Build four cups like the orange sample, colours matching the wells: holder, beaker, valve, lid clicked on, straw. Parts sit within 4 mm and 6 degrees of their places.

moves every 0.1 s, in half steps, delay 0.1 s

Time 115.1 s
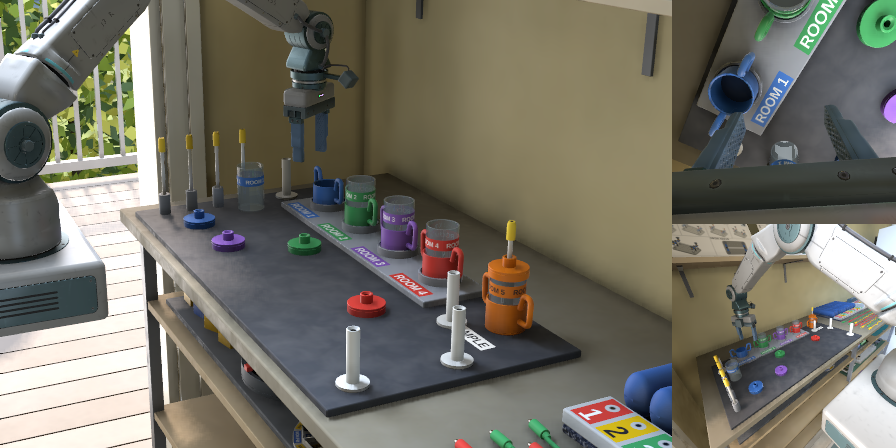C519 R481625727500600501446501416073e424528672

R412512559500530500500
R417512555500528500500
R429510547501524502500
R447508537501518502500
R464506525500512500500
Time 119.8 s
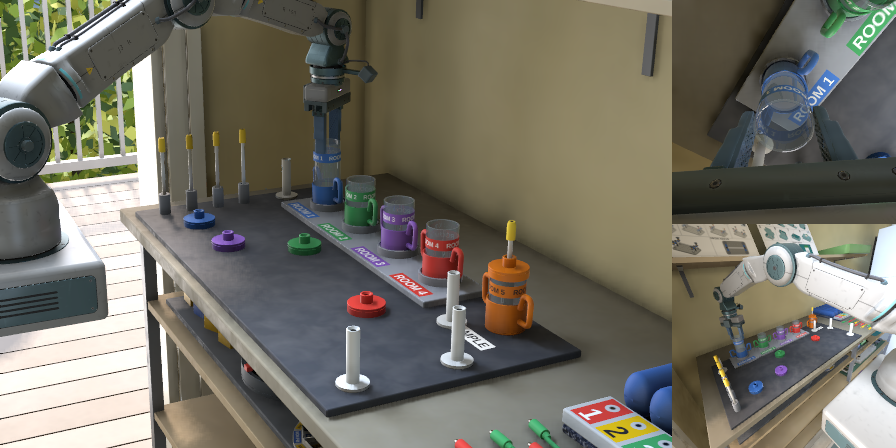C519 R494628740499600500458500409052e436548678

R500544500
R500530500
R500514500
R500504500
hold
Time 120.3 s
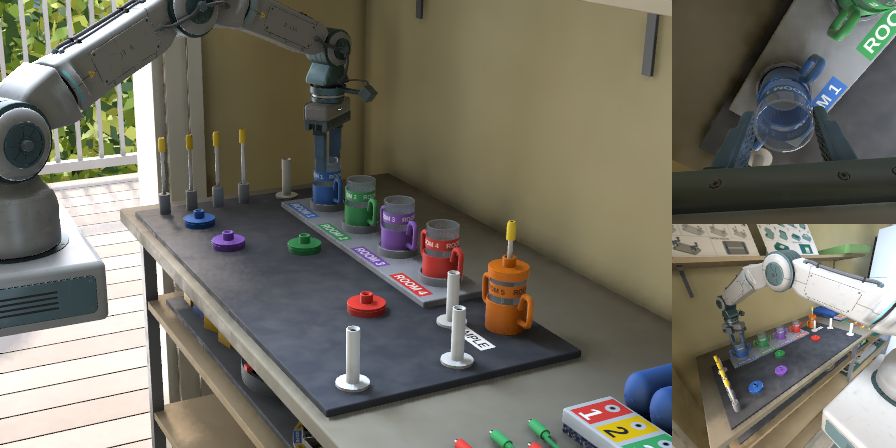C519 R494635740499600500458500409052e436551679

hold
hold
R500500500502500499514
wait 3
R500498500
R499488498
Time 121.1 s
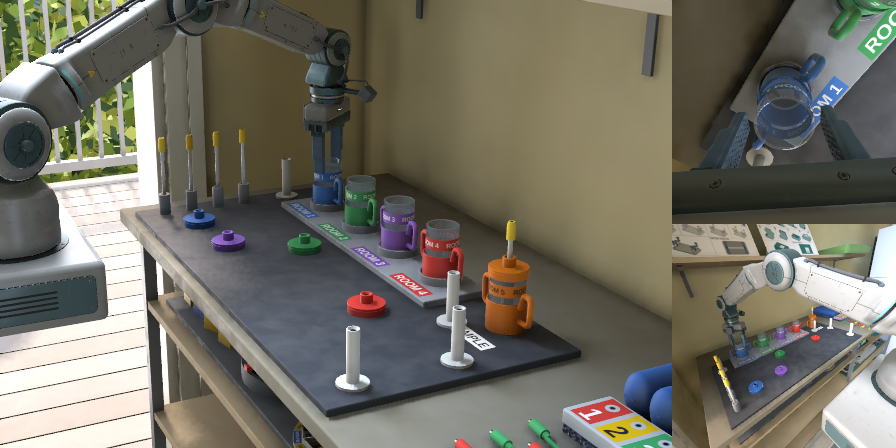C519 R494635740500600501458501409066e436550679

R500474500
R498458501500496500500
R496450506500494500494
R487458513500484500500
R478474522500476500491
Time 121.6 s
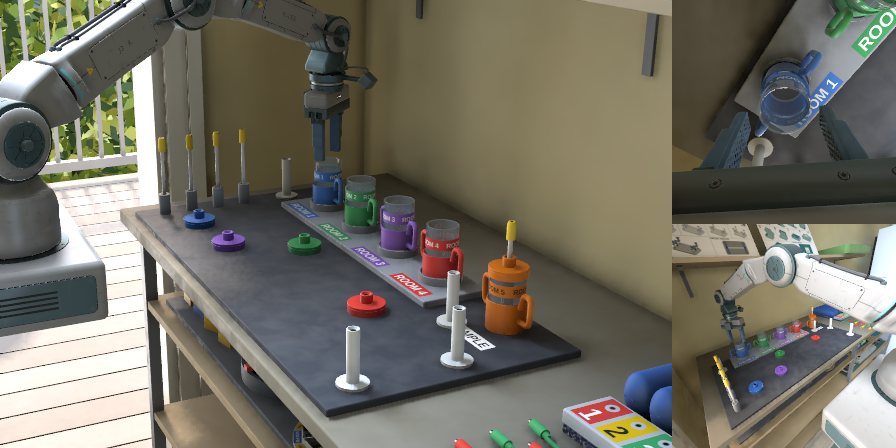C519 R494628740500600501460501408060e435547678

R472490528498468501500
R469498534498464501492
R469504534500464500500
R469506534500464500500
R471508533499464498500
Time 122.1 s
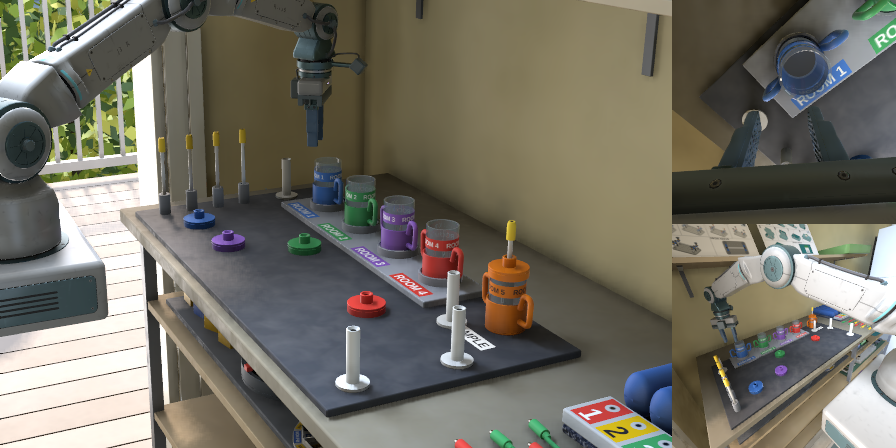C519 R487625748499600500489500401043e433549681

R469510534499464498500
R467512534500464500500
R469510534502464499500
R470514531500464500500
R470514531500466500500
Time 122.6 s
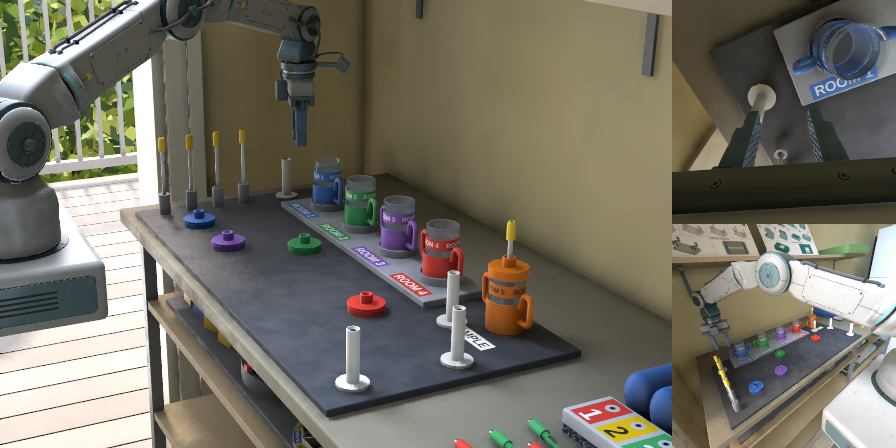C519 R479627756500600500518500402043e430552684

R475512527500470500500
R480510522500476500500
R485508513500482500500
R491504509500490500500
R497500505500496500500
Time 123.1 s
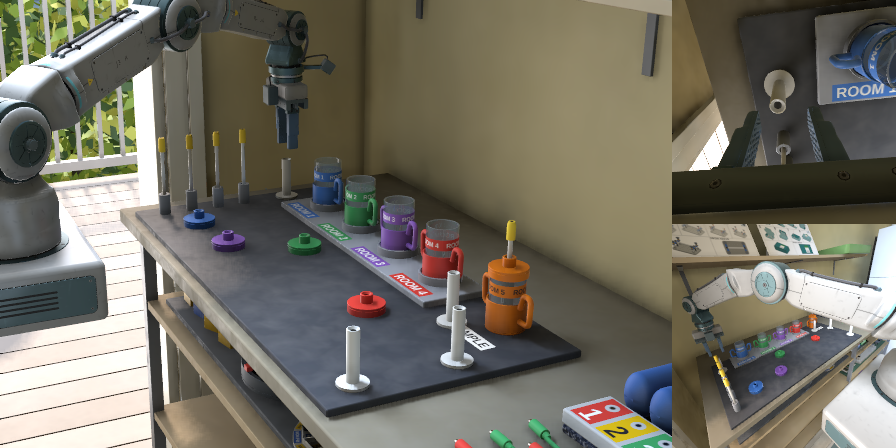C519 R473630762500600500542500409043e429557688

hold
R500500500
R499500498
hold
R500502500
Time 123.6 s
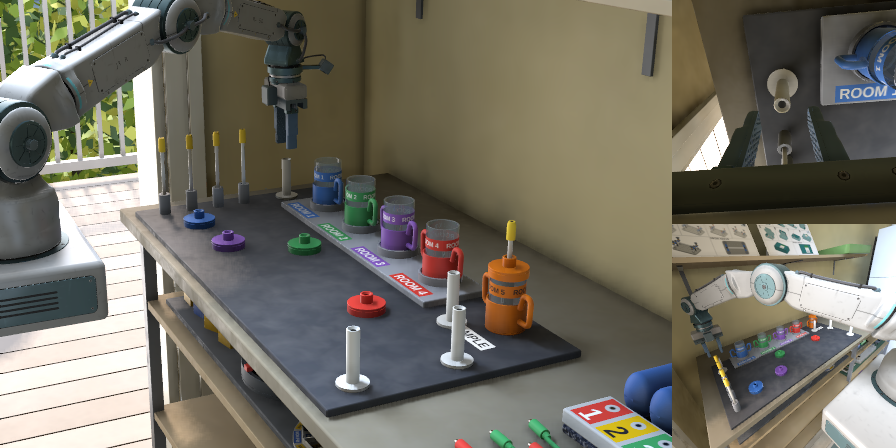C519 R473631763500600500543500410043e428558688

R500510500
R499522503
R499538503
R499548503
R500540500
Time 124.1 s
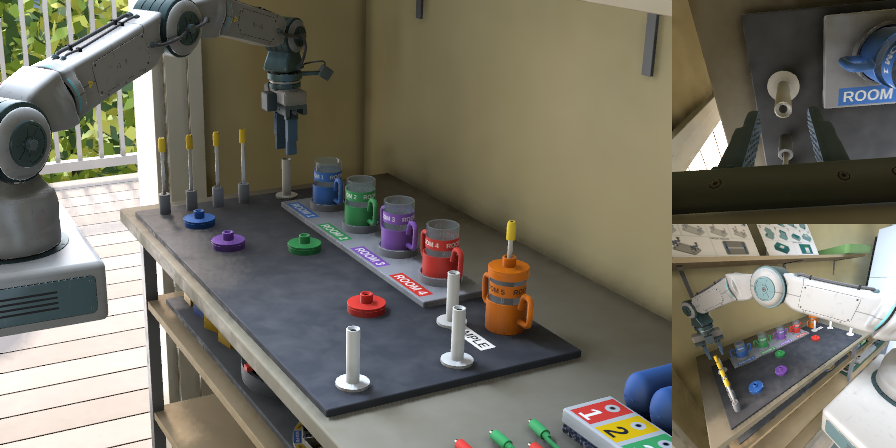C519 R473636764500600500543500410043e429561689

R500526500502500499466
R500512500
hold
R500502500
hold
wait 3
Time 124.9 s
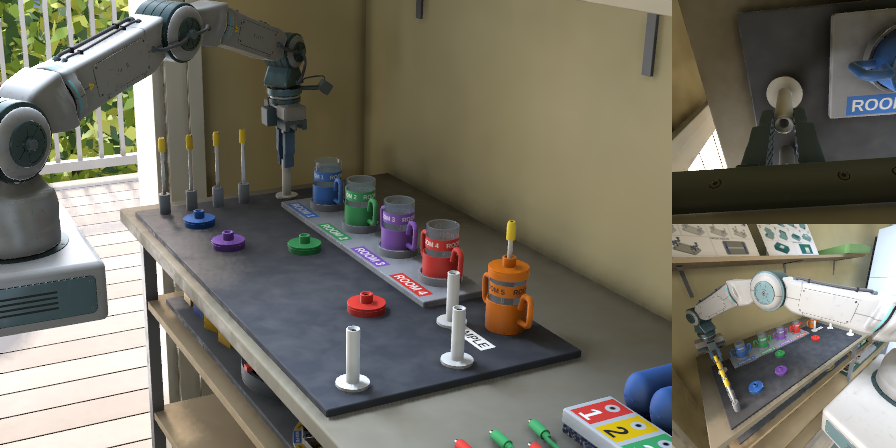C519 R473641764500600501543501410017e429562689

R500490500
R500474500
R500446500
R503424497
R513410487498500501500
R525410473
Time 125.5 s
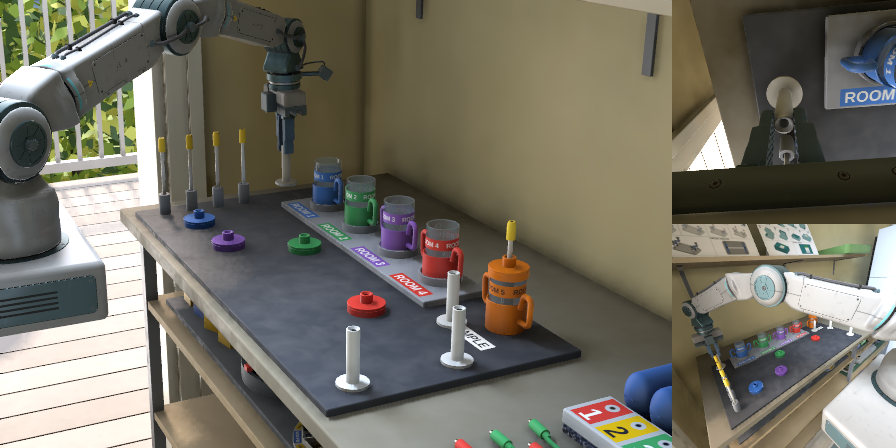C519 R473629763500600501543501410017e428556688

R540422455
R553436438
R563454429
R563466430
R556480439
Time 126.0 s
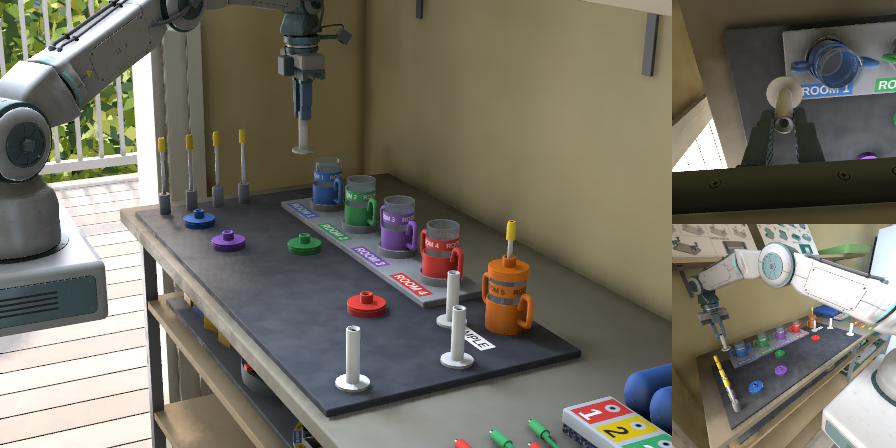C519 R484613751500600500543500410017e432547680

R546486449
R532492464
R520496478
R508500491
R503500497
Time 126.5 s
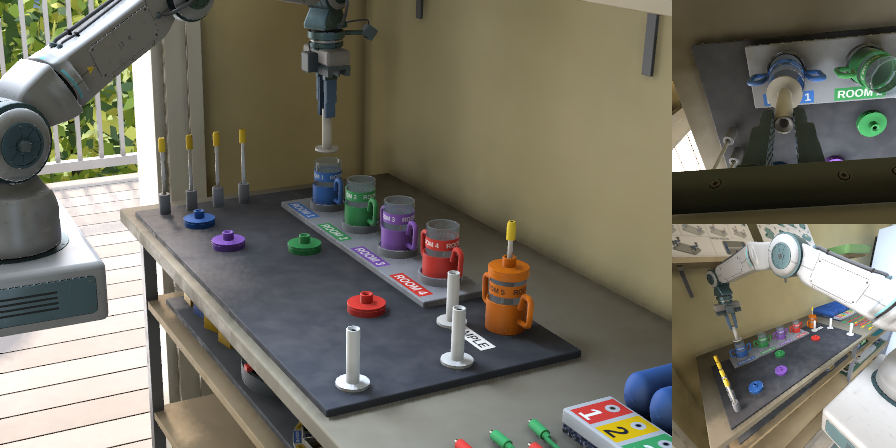C519 R494610740500600500543500410017e437542673

hold
hold
R500510500
R500522500
R501528502
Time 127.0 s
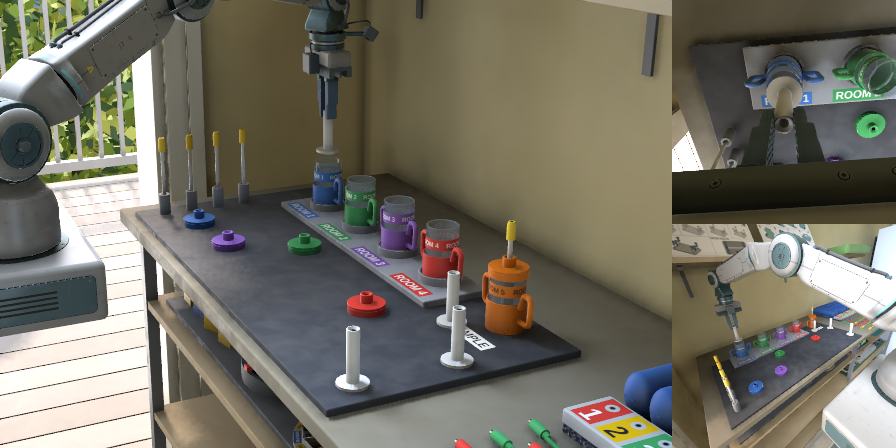C519 R494611740500600500543500410017e437543673

R500526500
R500524500
R500524500
R502534499
R500544500
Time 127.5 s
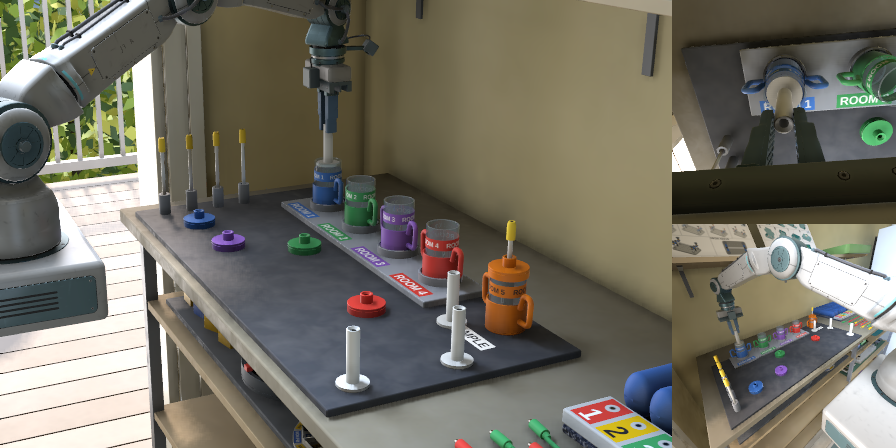C519 R495618740500600500543500410017e437545674

R500556500
R501568502
R500570500
R500570500
R500566500
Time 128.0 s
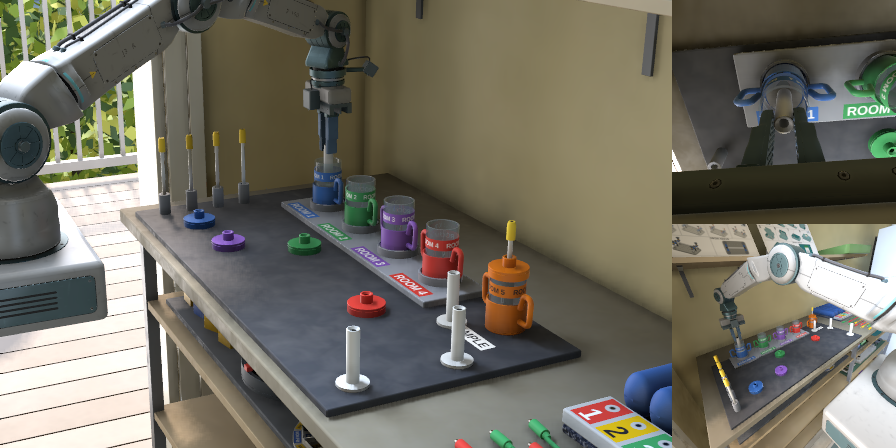C519 R495629740500600500543500410017e438547675

R500560500
R500550500
R500540500
R500528500
R500526500
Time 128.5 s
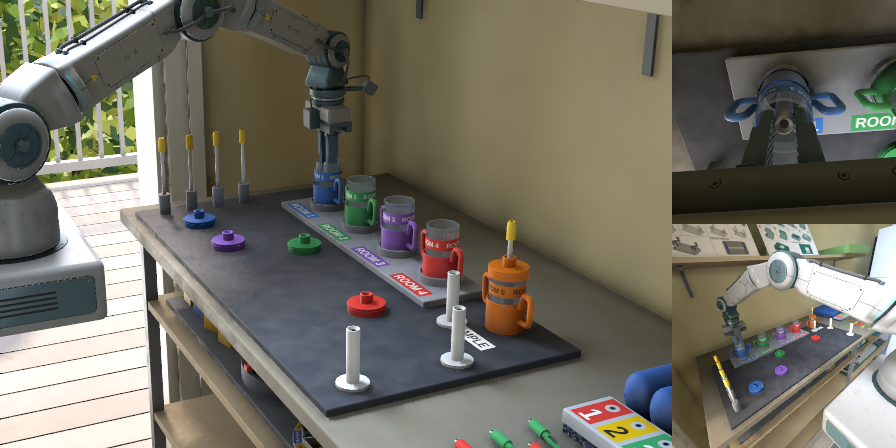C519 R495637740501600501543500410017e440551676

R500512500
R500500500500500500510
R500498500500500500503
hold
hold
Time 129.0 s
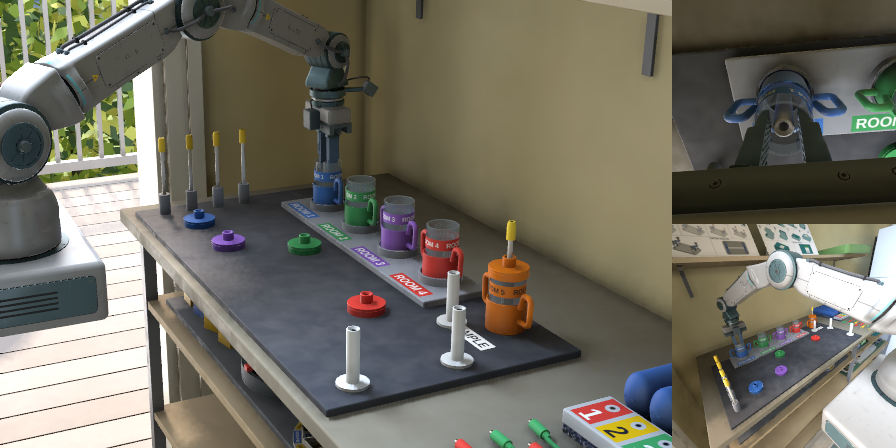C519 R495637740501600500543500410024e439551676

R500496500500500500495
R500486500
R500474500
R500460500
R497454499
R497460499
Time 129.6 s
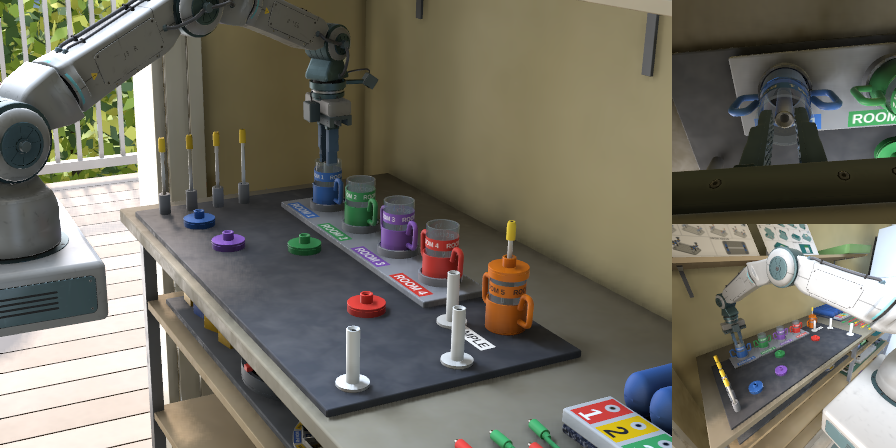C519 R495631740501600500543500410019e438547675

R499472498
R500486500
hold
hold
hold
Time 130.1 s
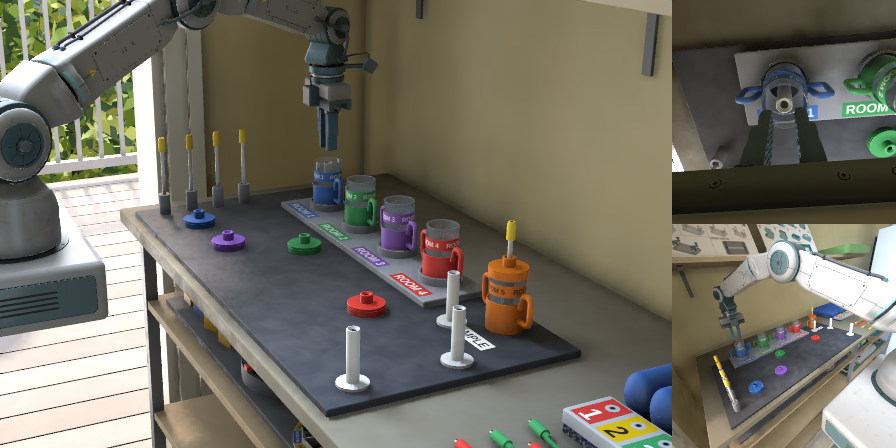C519 R494626740501600500543500410019e438546675

R501502485
R504502467500500500503
R506500437
R506502411500498500504
R507502394
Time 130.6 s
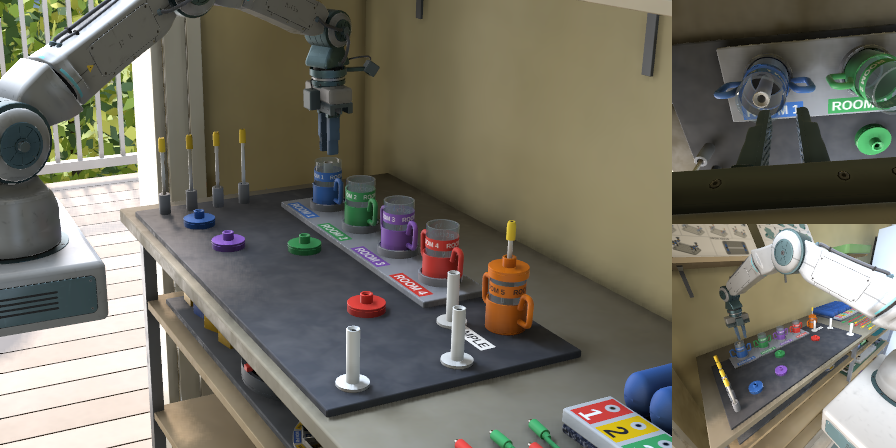C519 R495626731501600500543500410026e438541671

R506502386498500501503
R508502384
R508502384500500500504
R509502383
R509504381500500500503
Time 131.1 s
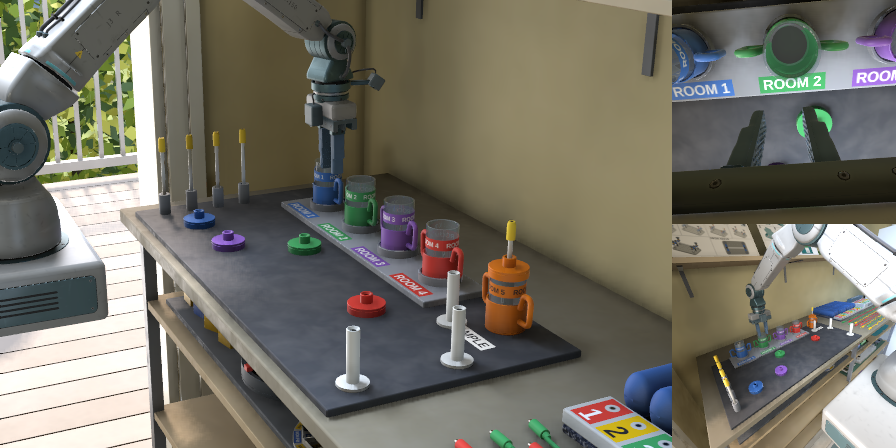C519 R497627702501600501544500410033e437525655

R508504384
R508504384498500501504
R508502384
R508502384
R508502386
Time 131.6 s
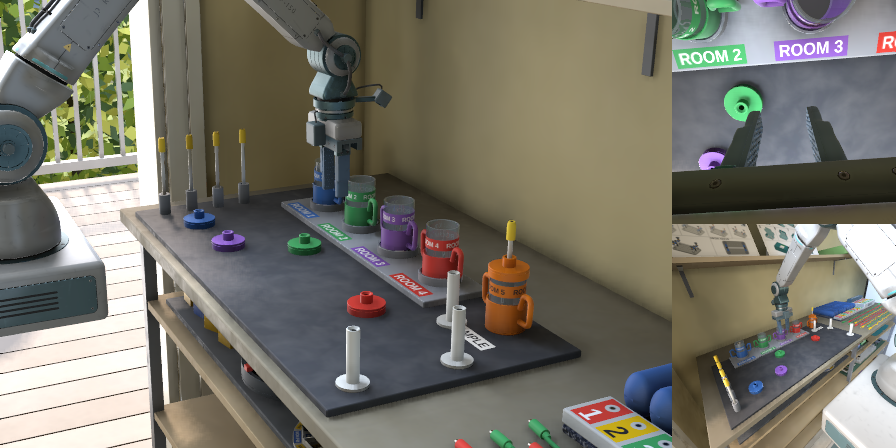C519 R499628672501600500544500410040e436516640

R509504383
R509504383
R509502383
R508502384
R508504384
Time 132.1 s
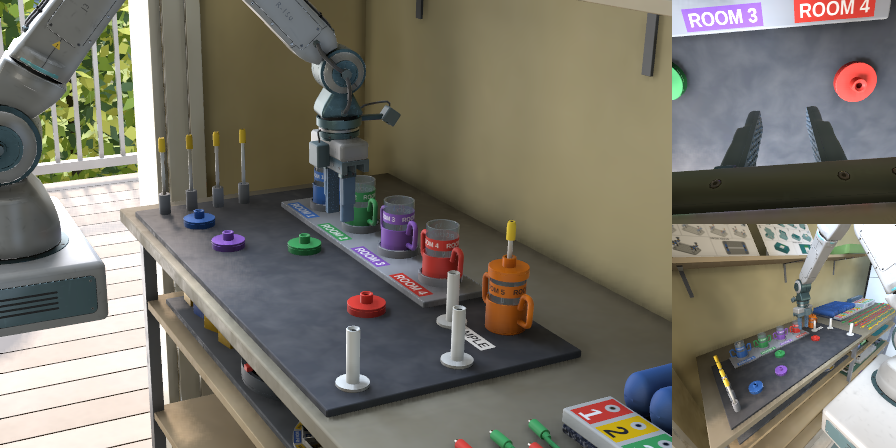C519 R501628639501600500544500410040e435512624

R508504384
R509502383
R509502383
R508502384
R508504384499500503500
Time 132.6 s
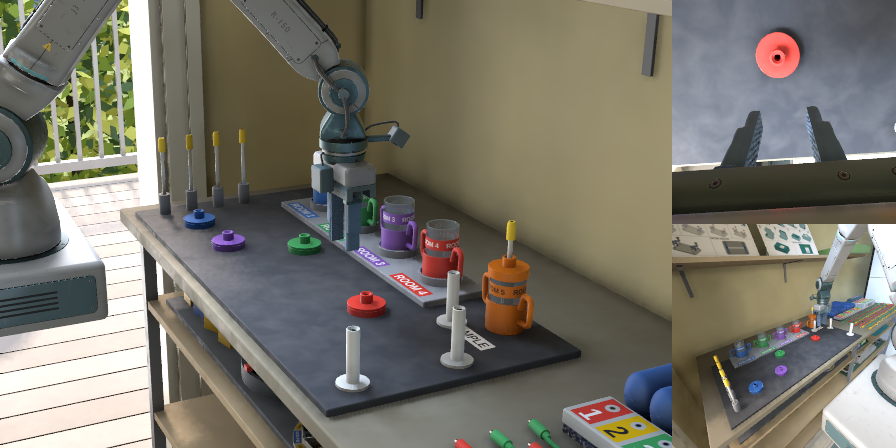C519 R502629612501600500544500410040e436511613

R508504384
R510504385
R508502386
R508502386
R509504387
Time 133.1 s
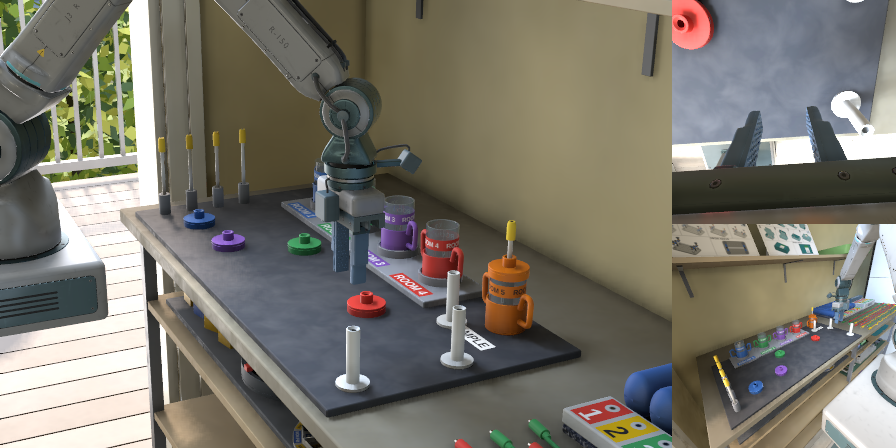C519 R504630582500600500544500410040e438514599

R507504401
R504502418
R504500442
R503500463
R501500485
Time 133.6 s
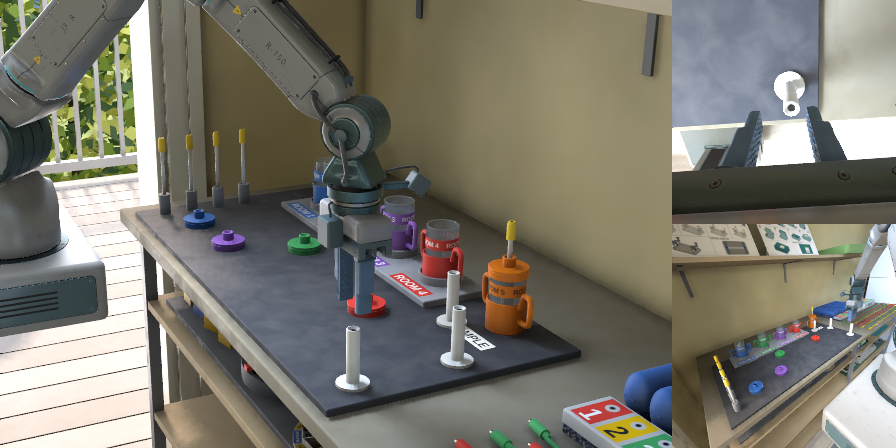C519 R505631560500600500544500410040e440519587

R501500496
hold
hold
R500510500
R500522500
R501540502
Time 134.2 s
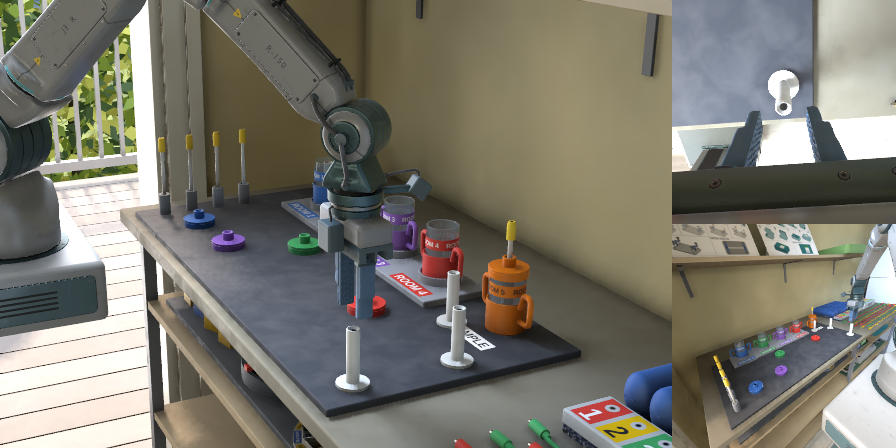C519 R505633559500600500544500410040e441520587

R501548502
R500542500
R500526500499500498469
R500512500
R500506500
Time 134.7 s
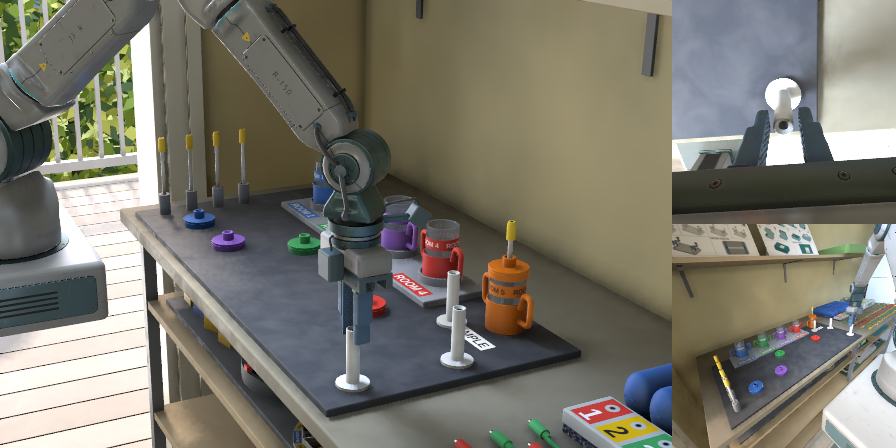C519 R505641559500600500544500410016e445524585

R500504500
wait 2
R500490500
R500476506
R505462528
R508458556
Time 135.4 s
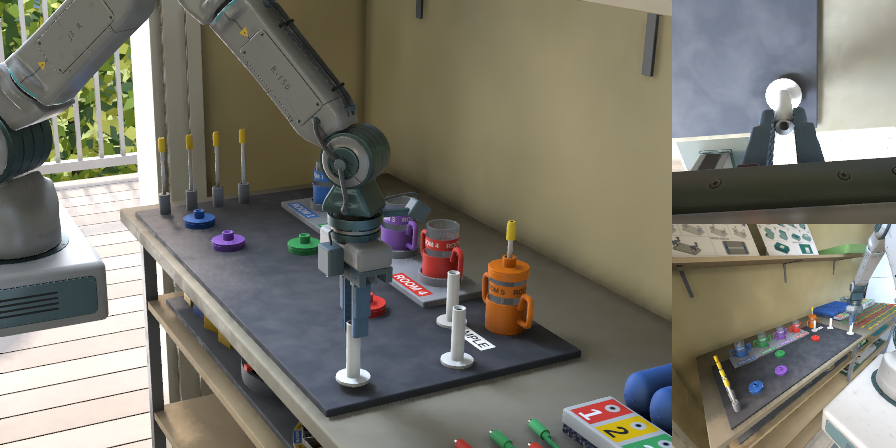C519 R506637561501600500544500410016e443521587

R515458582
R516462598
R517466608
R518472610
R520472609
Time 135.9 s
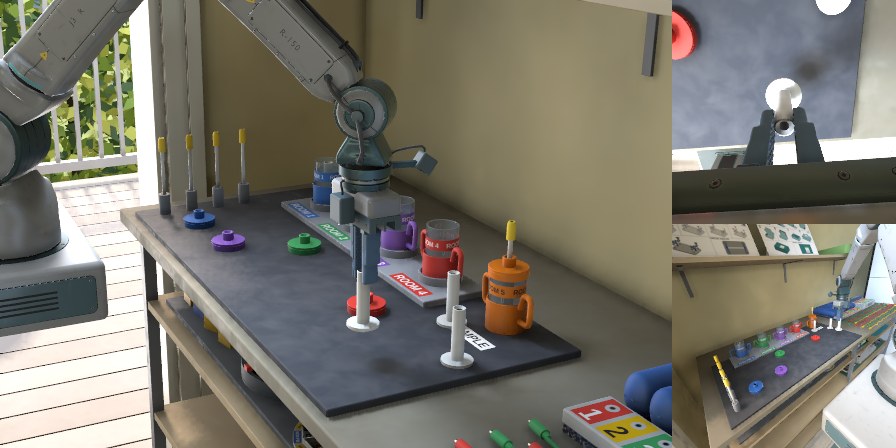C519 R510628586500600499544499410016e441516600

R517474608
R518476610
R518476610
R520478609
R518478610
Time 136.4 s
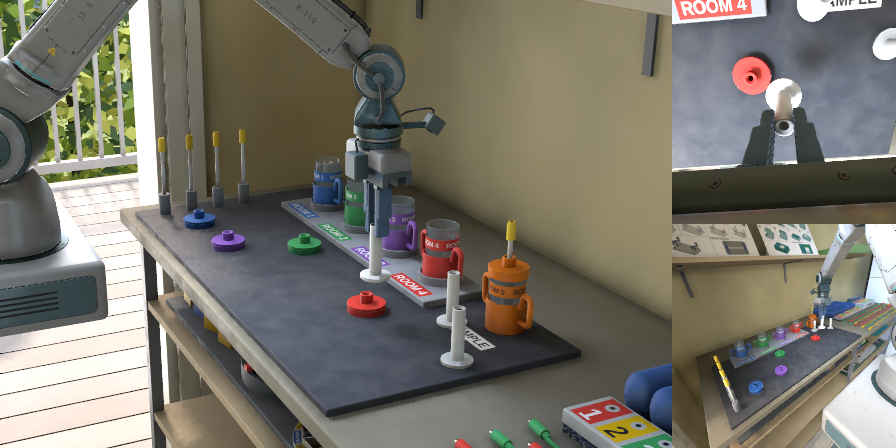C519 R515621614500600499544499410016e441515613

R518478610
R518478610
R520480609
R518482610
R518480610
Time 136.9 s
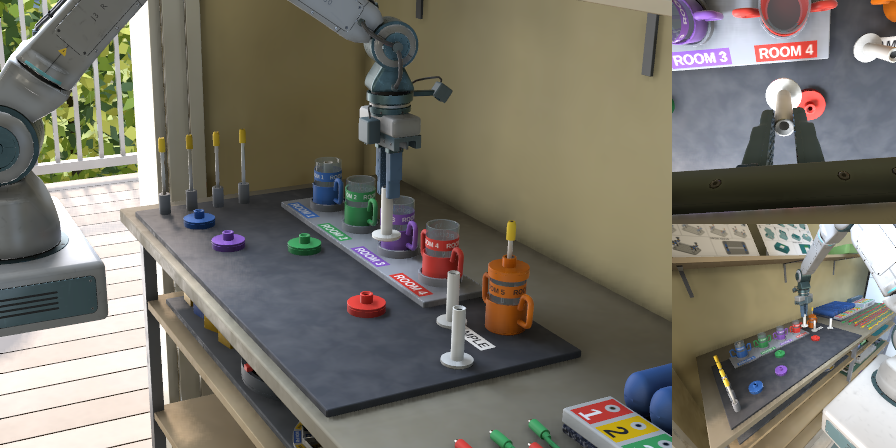C519 R520617639500600499544499410016e442517623

R518480610502500499500
R520482609
R518484606
R516484594
R513486576
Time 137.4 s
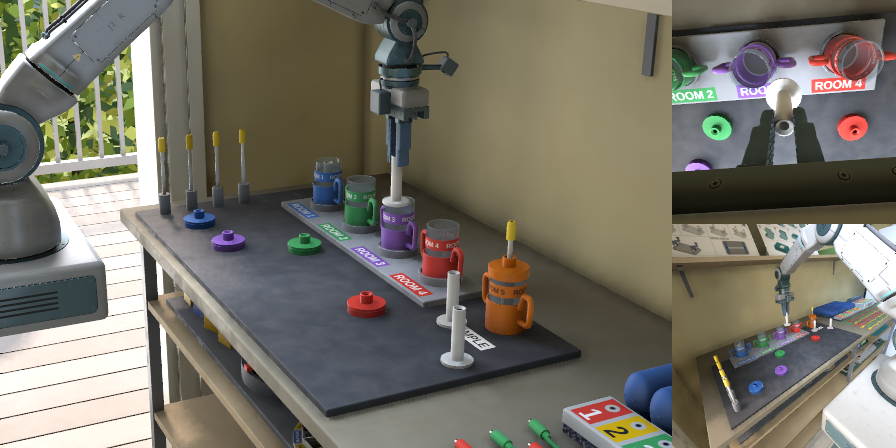C519 R525611669500600500544500410016e447526638

R509490552
R505496534
R503498516
hold
hold
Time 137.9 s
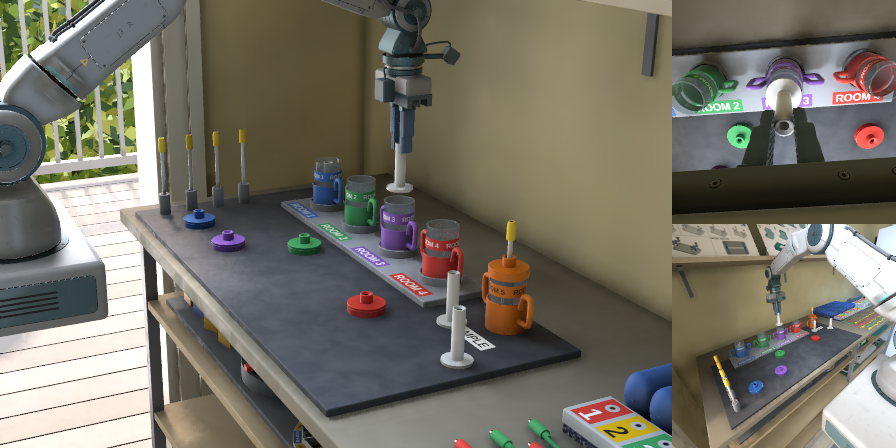C519 R526610678500600500544500410016e449529642

hold
R499510498
R499520496
R499526496
R499526498
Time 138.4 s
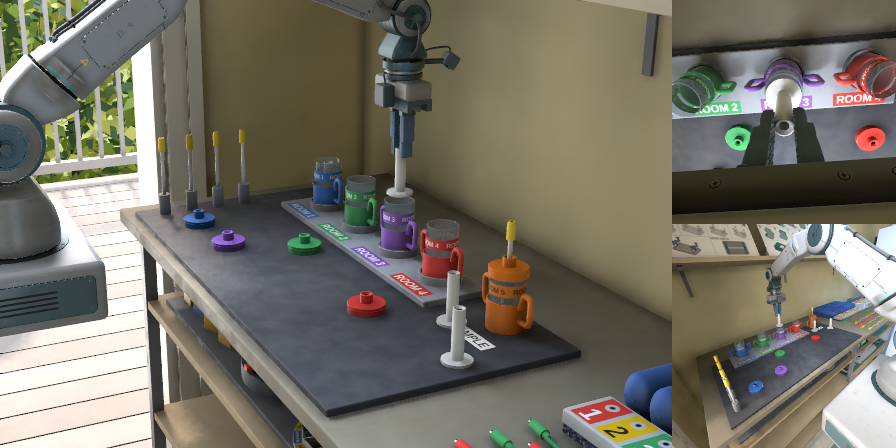C519 R526613677500600500544500410016e449530642

R500524500
R500526500
R500534500
R500544500
R500550500
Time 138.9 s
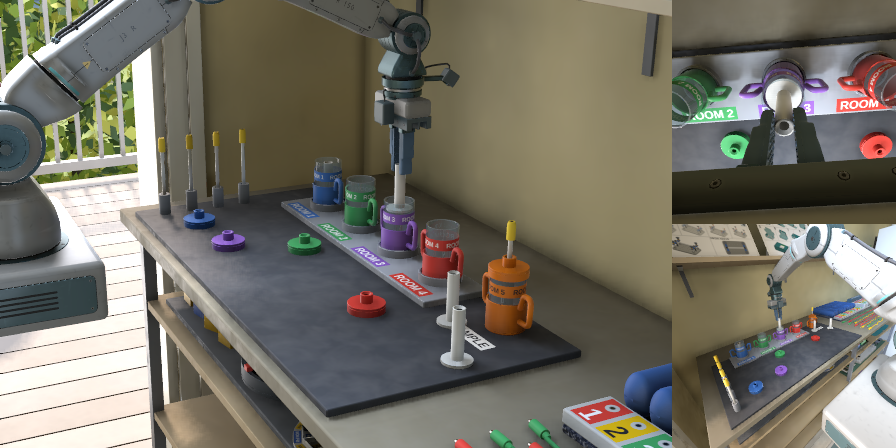C519 R526620677500600500544500410016e450532642

R500550500
R500550500
R500552500
R500548500
R500542500
